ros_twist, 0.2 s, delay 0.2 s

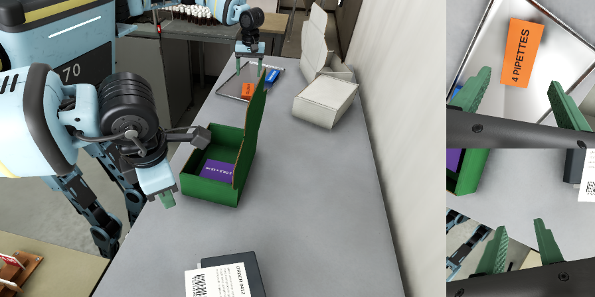R 531 -265 202, 0 19 -98, 71 -69 -14, 34. L 442 495 87, 1 0 -100, -97 -26 -1, 73. Base. Camera 756 -536 600, -29 70 -65, 92 38 1

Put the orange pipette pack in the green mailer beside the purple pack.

right_twist: {linear: {x: 0.000, y: 0.000, z: 0.000}, angular: {x: 0.00, y: 0.00, z: 0.00}}
right_gripper: {position: 0.034}
left_twist: {linear: {x: 0.006, y: -0.011, z: -0.098}, angular: {x: 0.00, y: 0.01, z: 0.03}}
left_gripper: {position: 0.067}
cmd_vel: {linear: {x: 0.000, y: 0.000}, angular: {z: 0.00}}
